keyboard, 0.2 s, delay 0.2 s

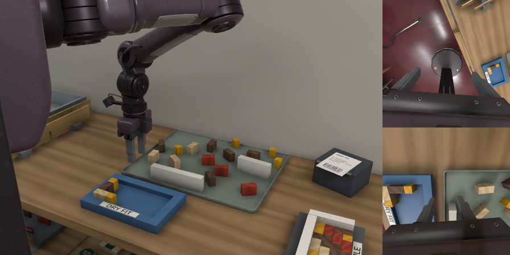R -152 529 992, 0 100 -1, 39 1 92, 47. L -574 214 799, 0 100 0, 85 0 52, 110. Base. Camera 1470, 0 41 91, 100 -1 0

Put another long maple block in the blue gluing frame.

R> d11 f7 w34
